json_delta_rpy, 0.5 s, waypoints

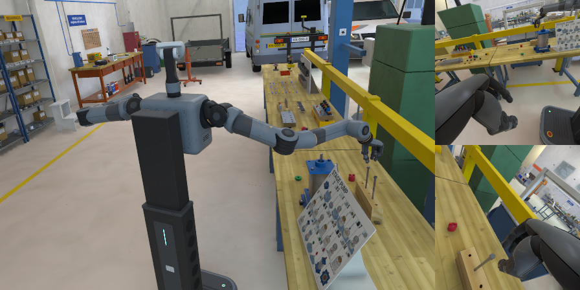R 404 -824 243, 7 -6 -100, 78 -62 10, 23, tips 17 27 123, 25 67 124, 6 66 124, -13 40 66. L 334 381 283, -33 -27 -91, -65 76 0, 15, tips 17 -24 124, 25 -69 125, 6 -44 75, -13 -40 67. Base. Camera -1134 -792 933, 83 41 -38, 42 -90 -7

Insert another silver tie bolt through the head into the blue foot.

{"right": {"position": {"x": 13.0, "y": 7.8, "z": -33.4}, "rotation": {"roll": -0.4, "pitch": -0.1, "yaw": -0.5}, "thumb": {"thumb_x": 0.1, "thumb_y": -0.1, "thumb_z": 0.0}, "index": {"index_x": -0.2, "index_y": 0.1, "index_z": 0.0}, "middle": {"middle_x": 0.0, "middle_y": 0.1, "middle_z": 0.0}, "ring": {"ring_x": 0.0, "ring_y": 0.0, "ring_z": 0.1}}, "left": {"position": {"x": 0.2, "y": 0.1, "z": -0.1}, "thumb": {"thumb_x": 0.1, "thumb_y": 0.0, "thumb_z": 0.0}, "index": {"index_x": -0.4, "index_y": -0.1, "index_z": 0.0}, "middle": {"middle_x": 0.0, "middle_y": 0.5, "middle_z": 0.2}, "ring": {"ring_x": 0.0, "ring_y": 0.2, "ring_z": 0.1}}}
